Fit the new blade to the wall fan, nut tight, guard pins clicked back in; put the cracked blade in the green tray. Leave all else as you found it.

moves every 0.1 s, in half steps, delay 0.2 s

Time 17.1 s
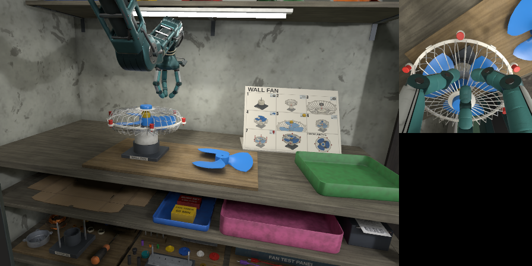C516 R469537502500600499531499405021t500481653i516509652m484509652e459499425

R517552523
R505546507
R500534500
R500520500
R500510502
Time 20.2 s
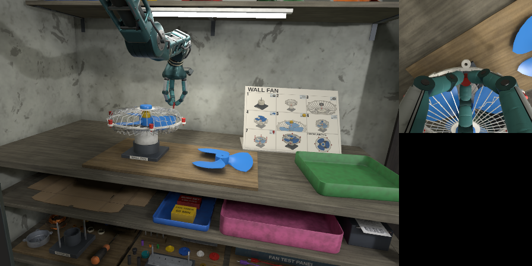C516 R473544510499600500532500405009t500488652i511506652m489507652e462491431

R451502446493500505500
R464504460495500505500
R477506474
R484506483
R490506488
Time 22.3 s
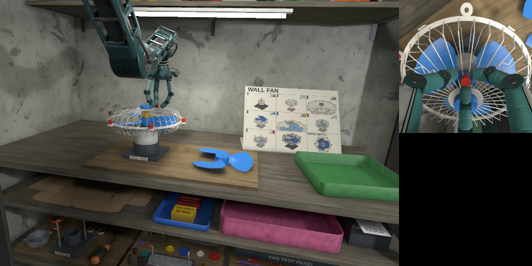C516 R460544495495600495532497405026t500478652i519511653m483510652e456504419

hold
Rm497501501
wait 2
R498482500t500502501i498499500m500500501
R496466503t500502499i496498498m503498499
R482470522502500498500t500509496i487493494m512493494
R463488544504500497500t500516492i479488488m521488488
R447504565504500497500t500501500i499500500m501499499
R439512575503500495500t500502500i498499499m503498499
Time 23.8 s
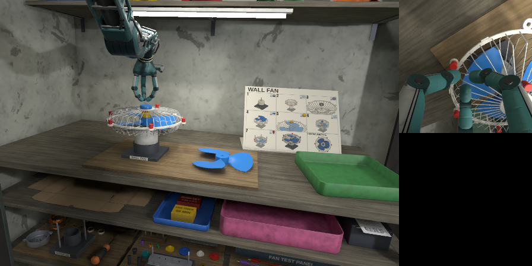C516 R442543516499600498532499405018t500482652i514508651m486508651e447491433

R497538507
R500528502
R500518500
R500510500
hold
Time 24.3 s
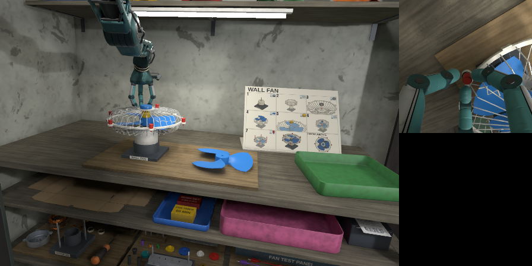C516 R439552520500600500532500405021t500481653i516509652m484509652e445484438

hold
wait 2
Rt500503500i499499501m501499501
Rt500506500i497498501m503498501
R502500500i496498500m504498500
Rt500506500i495497500m505497500
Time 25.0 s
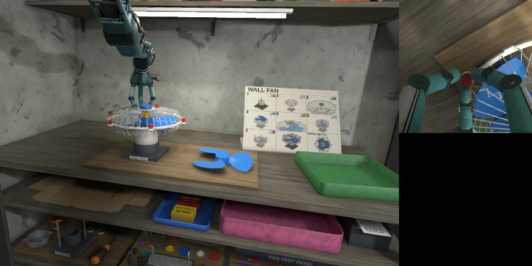C516 R439553520500600500532500405020t500483653i516509653m484509653e445484438

Rt500506500i495497500m505497500
Rt500506500i499500500m501500500
Rt500505497i493496496m507496496
Rt500512492i483490489m517490489
Rt500519487i474485481m526485481
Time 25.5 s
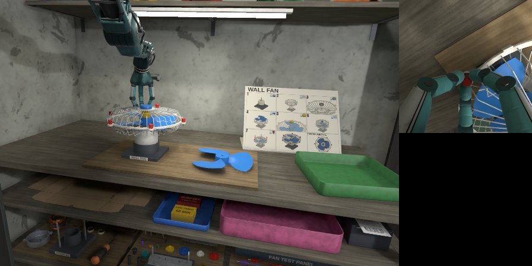C516 R440553520500600501532500405011t500489654i513508654m486508654e445484438

Rt500520487i473485480m527485480
R500496498
R500488498
R500480500
R500472500
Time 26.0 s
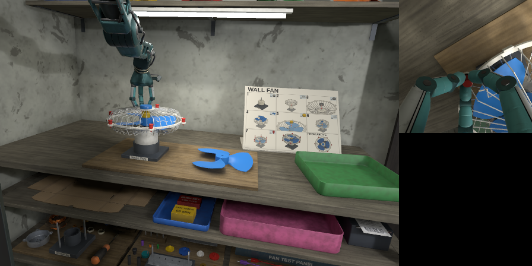C516 R440554520500600500532500405008t500491652i512507652m488507652e445485438

R500466498
R501480496
hold
R500502502
hold
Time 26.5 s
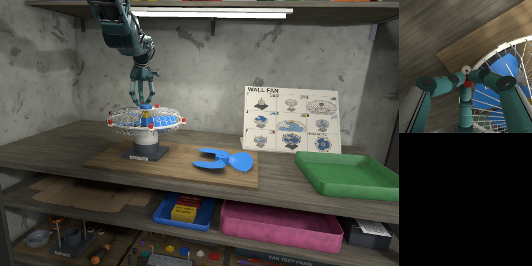C516 R440548519500600501532501405008t500491651i512507652m488507652e445486437

R500498500
R501482494500498500500
R504468487498496500500
R506472478496484499500
R511486470494472499500
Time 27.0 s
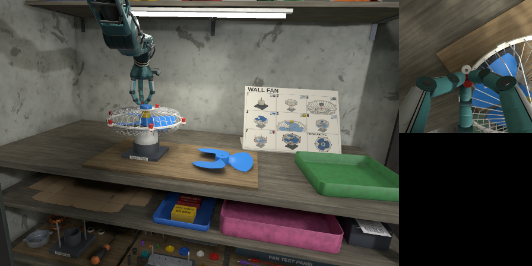C516 R440546519500600500533500406008t500491651i512507652m488507652e445486436

R513498461492466500500t500518489i473486481m527486481
R515500459492464500500i473486481m527486481
R514502455491462498500i473486480m527486481
R514502455491464498500i473486480m527486481
R513502459492468500500i473486480m527486481
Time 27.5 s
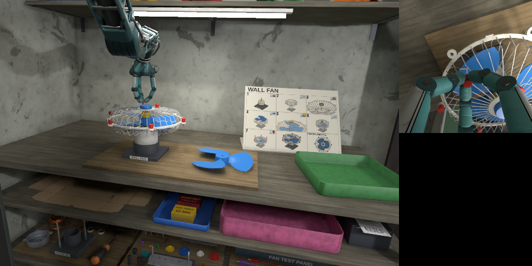C516 R443543510502600495557495418008t500491651i512507652m488507652e448491433

R510500466494472499500i473486481m527486481
R509502472496482499500i473486481m527486481
R508506476496490499500i473486481m527486481
R506506480i473486481m527486481
R505506483i473486481m527487481
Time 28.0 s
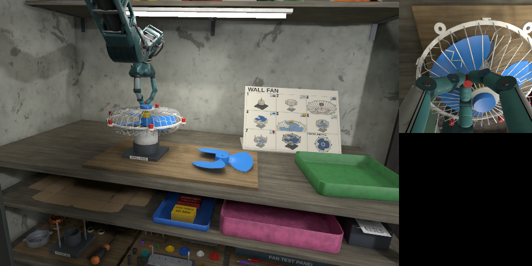C516 R445544500505599491574490434008t500491651i512507652m488507652e450495429

R504504489i473486480m527487481
Ri473486480m527487481
Ri473487480m527487481
Ri473487480m527487481
R500500500i473487480m527487481
Ri473487481m527487481
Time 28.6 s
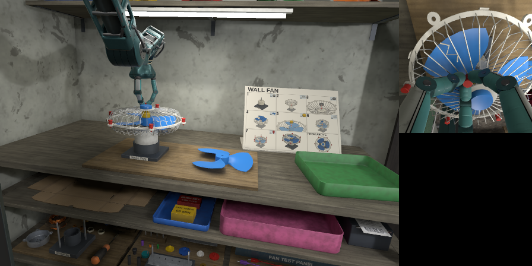C516 R446545498505599490575489435008t500491651i512507652m488507652e450498427

Rt500509495i485493492m515493492
Rt500499500i499500500m501500500
Ri501500500m499500500
Rt500499500i501501500m499501500
Rt500499499i501501499m498501499
Rt500498499i502501499
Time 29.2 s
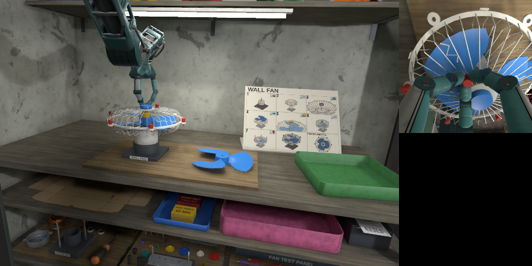C516 R446545498505599490575489435012t500489652i514508653m487508652e450497427

Rt500490500i506503499m493504500
Rt500491501
Ri503502501m496503501
Rm498501501
Rm498501501
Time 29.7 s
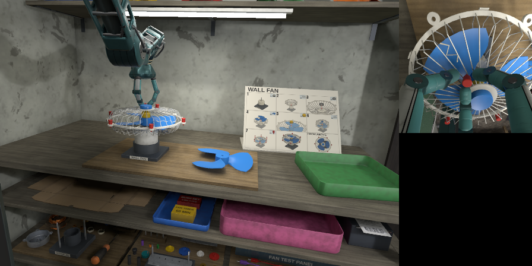C516 R446545498505599490575489435024t500481652i518510652m482510652e450498427

R502500500
hold
R502500498
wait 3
Rm498501501
R502502500
hold
R502502498
hold
hold
Rm497501502
R502498500t500502500i498499500m500500501
R502482500t500502499i496498498m502499499
R498466498t500509496i488493494m511494495
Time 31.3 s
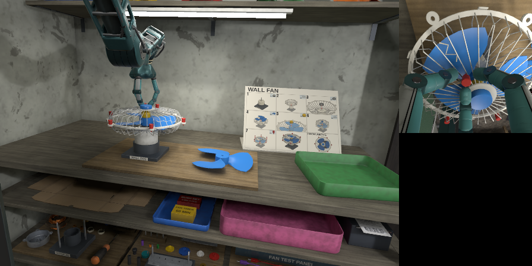C516 R447545497505599490575489435026t500479652i519511653m481511652e451498427

R479468498502490502500t500515493i480489489m520489489
R458482494502480502500t500516493i481489489m519489489
R439498489502472502500t500495503i506503504m495503503
R428508487502468502500t500490505i511506506m490506506
R424514488504466501500
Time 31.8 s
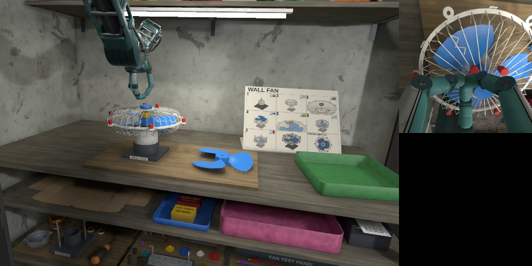C516 R441539496505600492581491442000t500492647i506503646m493504646e449497427

R426514487504464501500m495503503
R428514485502464502500
R430516487503466504500
R445524490502474502500
R464534495502484502500
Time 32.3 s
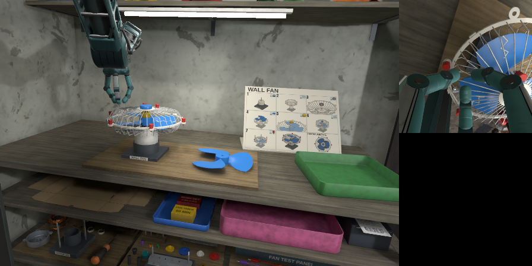C516 R422543493506600497595493470021t500481652i516509652m484509652e441499426

R483540497500492502500
R494538499
R500530500
R502520500
hold
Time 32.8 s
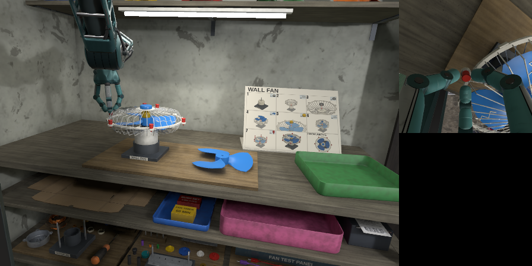C516 R415552492506600498598494480021t500481652i516509652m484509653e437500425

R500502498
hold
hold
Rt500502500m503498500
R500500500t500505500m505497500
Rm501500500
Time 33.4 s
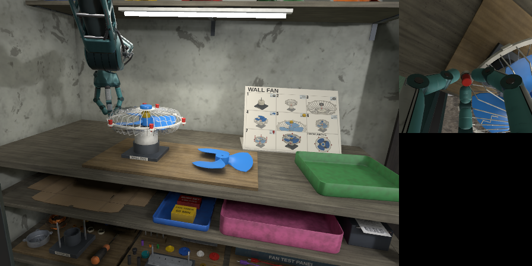C516 R415553492505600499598494480021t500481652i517510652m483510653e437500424

Rt500505500
R500500502t500505500
Rt500505500
Rt500501499i497498499m504498498
Rt500507496i489494495m512493494
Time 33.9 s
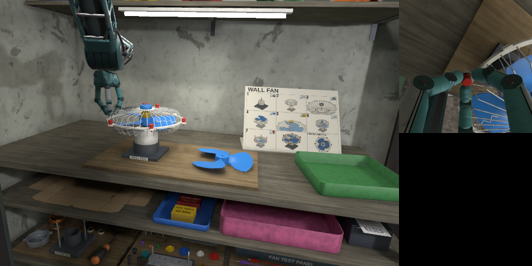C516 R415553492505600498598494480017t500487653i517510653m484509653e437500424

Rt500514491i481489488m520488487
Rt500519488i476486484m525486483
R500498500t500513493i484491490m517490490
R500488500t500511494i485491491m516491491
R500480500
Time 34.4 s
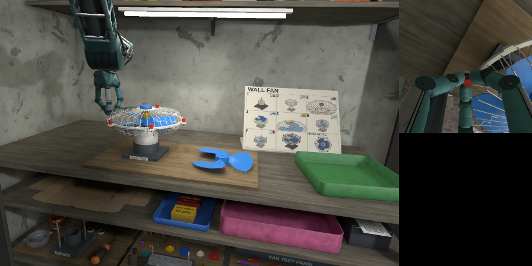C516 R415554492505600498598494480009t500491651i513508651m488507651e437500424

R500472500t500513493i483490490m517490489
R500468500t500515492i481489488m520489487
R502480498t500513492i483490489m518490488
Rt500511494i485491491m516491490
hold
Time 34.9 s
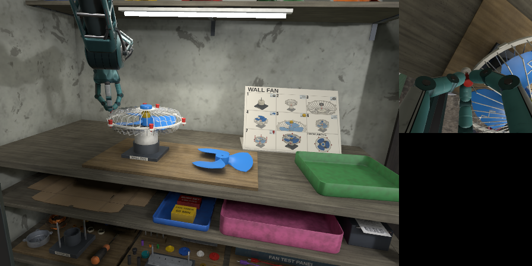C516 R415550493505600499598495480009t500491651i513508651m488507651e437500425

Ri484491491
hold
R500500498
R502490498
R507472497500500498500
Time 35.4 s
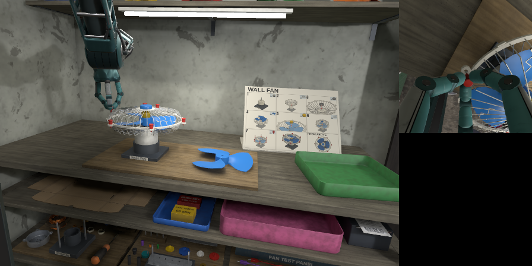C516 R415548492505600499598494480009t500491651i513508651m489507651e437500425

R529468494499500496500
R559482487498500490500
R578498481497500486500
R578502481497500486500
R563502486498500490500
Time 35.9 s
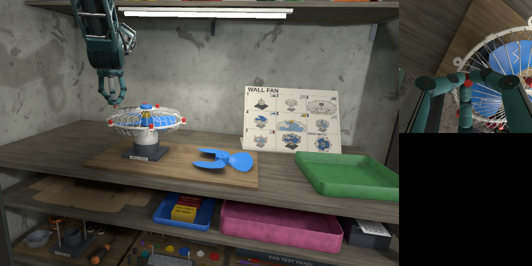C516 R421544491509600498598491480009t500491651i513508651m489507651e439500424

R543506490
R528506495
R520506496500500498500
R514504497
hold
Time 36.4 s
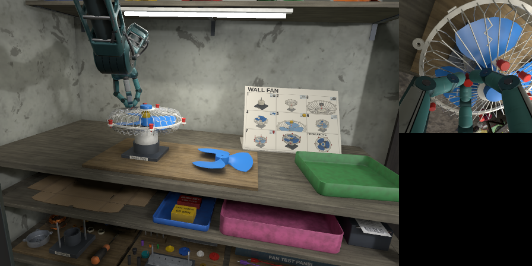C516 R436545487516599497597484480009t500491651i513508651m489507651e444503422

Rt500512493i483489489m517490489
Rt500511494i485490490m516491490
Rt500512493i483489489m517490489
Rt500506497i491494495m509495495
Rt500499500i500500501m501500500
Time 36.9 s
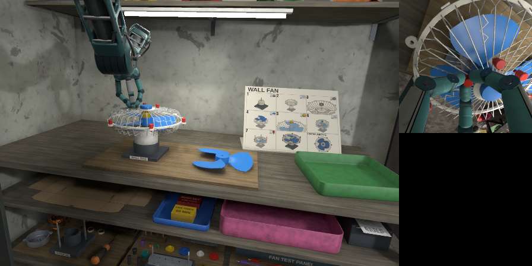C516 R438545487516599497597483480009t500491651i513508651m489507651e445503422

Ri501500500m499500500
Rt500498500i501501500m499501500
Rt500498500i501501500m498501500
Rt500497500i502501500m498501500
Rt500490501i505503500m495503500
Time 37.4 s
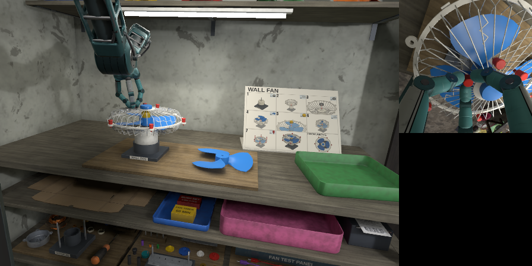C516 R438545487516599497597483480013t500489651i515509652m487508652e445503422

Rt500488501
Rt500487502i503502501m497502501
Rt500489502i500500501
hold
R500502502t500494502
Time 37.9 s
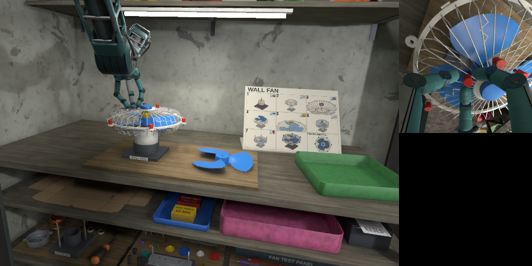C516 R438545487516599497597483480026t500480651i520511652m482510652e445503422

R502502502t500495503
Rt500496503
R502504502t500497503
Rt500498502
Rt500498502
Rt500499501
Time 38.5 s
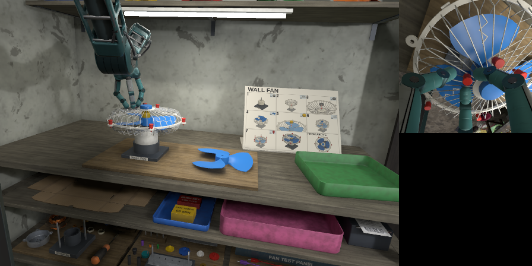C516 R438544487516599497597484481028t500476653i519511653m482511652e445503422

hold
R504496501t500503499i498499499m502499499
R504478499t500510496i490494495m510494495
R498468488500500502500t500517492i481489490m519489490
R487474466501500506500t500519490i478487486m522487486
R478492437502500510500t500495503i506503504m494504504
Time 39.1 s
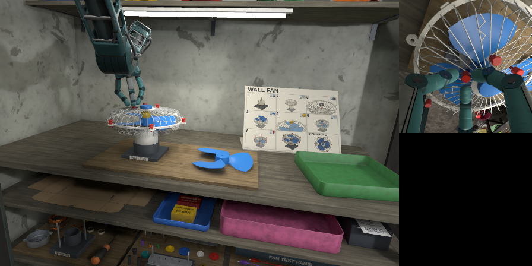C516 R438542487516599497597484480016t500483651i514508650m487508650e445503422

R470506416502500512500
R468516408503500514500
R468518406501500514500
R473524420500500512500
R479536443500500510500
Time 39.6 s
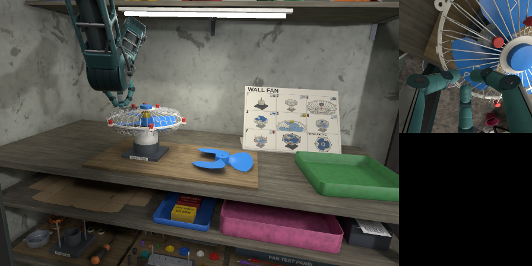C516 R431542468506600500598494480019t500481652i515509652m485509652e445512409

R488542468
R495542487
R500536498
R502524502
R502514500
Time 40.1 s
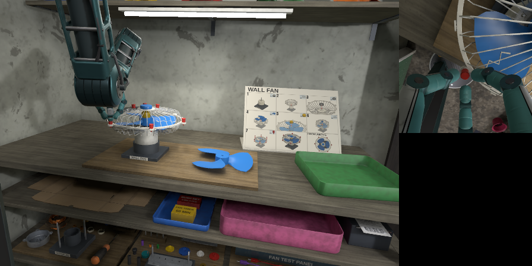C516 R427551457500600500598500480021t500481653i516509652m484509652e444519394

hold
hold
hold
Rt500505500i496498500m504498500
R500500500
Rt500505500i496498500m504498500
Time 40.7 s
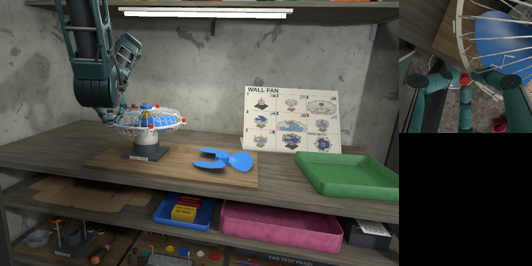C516 R427553458500600500598500480021t500481653i516509652m484509652e445519392

R498500500t500503500i495497500m504497500
Rt500500499i495497500m504497500
Rt500502499i498499499m501499499
Rt500510495i489494493m511494493
Rt500517491i480489486m519489486
Rt500516492
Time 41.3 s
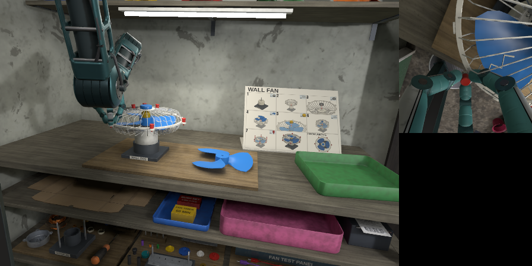C516 R427553458500600500598500480013t500485653i512507654m488507653e444519393

Rm518489488
R500494500
R500486500
R500476500t500516492i481489487m519489488
R500470500t500518490i479487485m521487485
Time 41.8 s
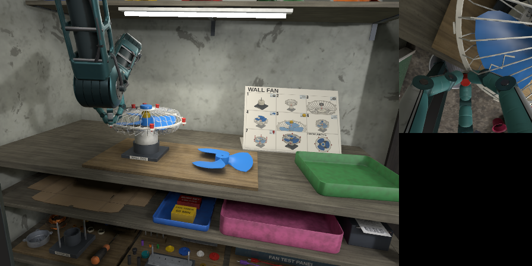C516 R427553458500600500598500480009t500487652i511506652m489506652e444519392

R500474498t500520489i476486483m524486483
hold
R500498500
hold
hold
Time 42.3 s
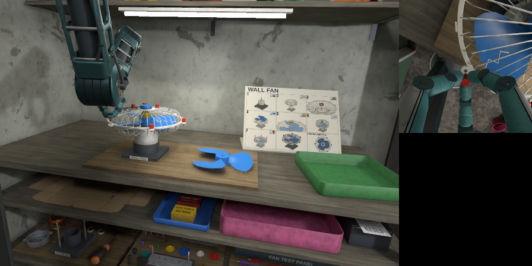C516 R427548457500600500598500480009t500487652i511506652m489506652e444519394

hold
R504482501
R507466507500504500500
R516470517504516501500
R523488524506528499500
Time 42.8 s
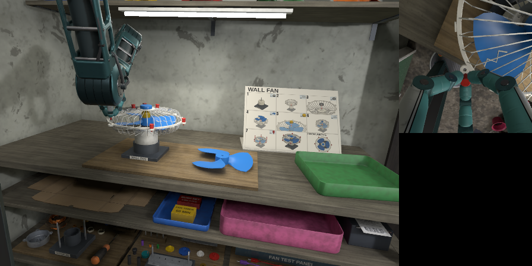C516 R427546458500600500598500480009t500487652i511506652m489506652e445518395

R528498531506534499500
R531500533506536499500
R533500534508538499500
R531502535508536499500
R528502531506532499500t500520488i475486482m524485482
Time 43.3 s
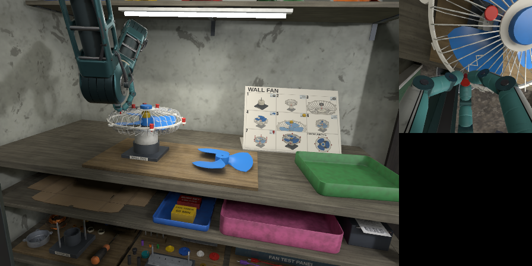C516 R433543464501600504591501458009t500487652i511506652m489506652e446518397

R526502528506528499500
R521504523506518499500
R516506517504510497500
R513506514
R510504512500500500500
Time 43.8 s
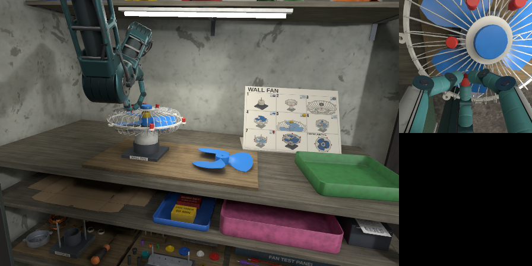C516 R441544473504600509576503435008t500487652i511506652m489506652e447517398

R507502507
Rt500518490i478487485m522487485
Rt500514493i483490489m517489489
R500502500t500516491i480488486m520488486
Rt500513493i484490490m516490490
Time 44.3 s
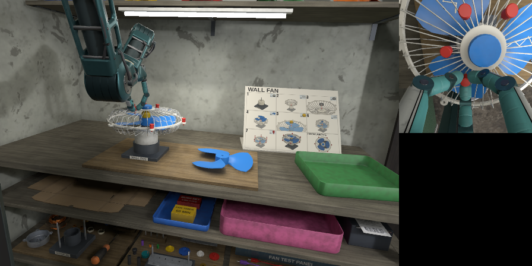C516 R443545475504600509575503434008t500487652i511506652m489506652e448517399

Rt500505498i494497497m506496497
Rt500499500i501500500m499500500
Rt500499500
Rt500499500i502501500m499501500
Rt500498499i502501500m498501499
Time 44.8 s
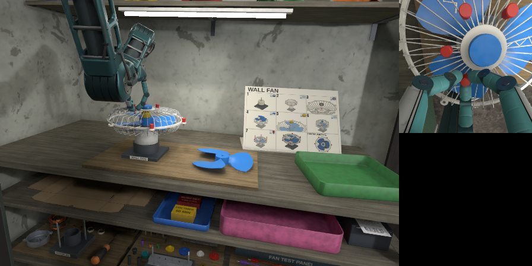C516 R443545475504600509575503434012t500485653i511507652m488507652e448517399

Rt500495499i506503500m495503499
Rt500493500i507504501m494504500
Rt500496501i509505502
Ri508505502m498501501
Ri507504502
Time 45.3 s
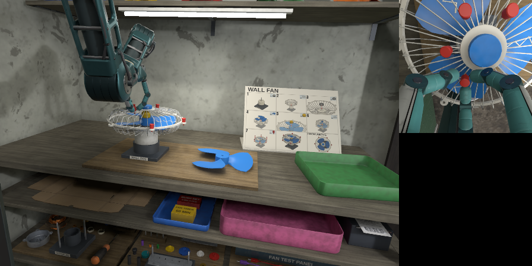C516 R443545475504600509575503434022t500479652i515509651m483510652e448517399

Ri506504502
hold
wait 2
R502482502t500502499i501501501m502499500
R504464499500502500500t500504499i499500500m503498499
R514468487498510502500t500510496i489494495m510494495
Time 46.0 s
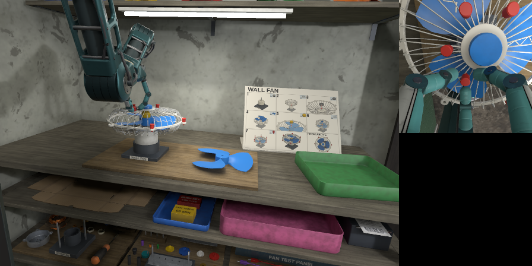C516 R442545475504600509575503434026t500479653i519511652m482511652e448517399

R525484469496520503500t500515493i481489490m518490490
R536498453494528503500t500498501i499499501m499501501
R543508445494532503500
R546514442495534505500
R548514442495536505500
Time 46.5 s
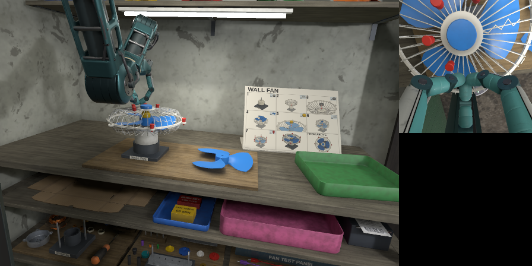C516 R448540468503600506564503423006t500488650i510506649m491505648e449518397

R546514444494536503500m498501501
R543516447494534503500
R535524459494526503500
R523534471496518501500
R512540486
